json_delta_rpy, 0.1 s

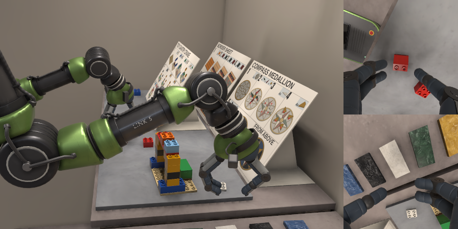R 581 -298 89, 0 0 -100, -88 48 0, 42, tips 0 -30 129, 12 29 130, -12 29 130. L 439 182 65, 0 0 -100, 96 28 0, 47, tips 0 32 145, 12 -31 146, -12 -32 147. Base. Camera 240 -845 495, 32 88 -34, 94 -33 3

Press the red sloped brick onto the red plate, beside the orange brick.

{"left": {"position": {"x": 0.0, "y": -0.4, "z": -5.8}, "grip": 0.36, "thumb": {"thumb_x": 0.0, "thumb_y": -2.6, "thumb_z": 0.0}, "index": {"index_x": 0.0, "index_y": 2.3, "index_z": 0.1}, "middle": {"middle_x": 0.0, "middle_y": 2.6, "middle_z": 0.0}}}
